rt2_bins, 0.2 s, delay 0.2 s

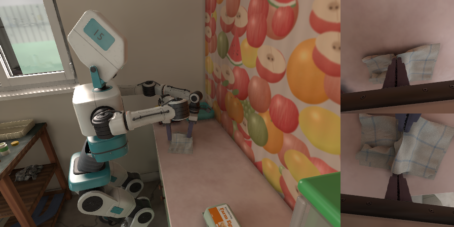R 401 5 29, 2 -1 -100, -44 -90 0, 2. L 511 -46 42, -18 8 -98, -44 -90 0, 2. Base. Camera 62 -1010 701, 30 85 -43, 93 -36 -8

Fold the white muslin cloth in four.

0 128 128 129 128 128 128 246 128 128 129 128 128 128 255 128 128 128
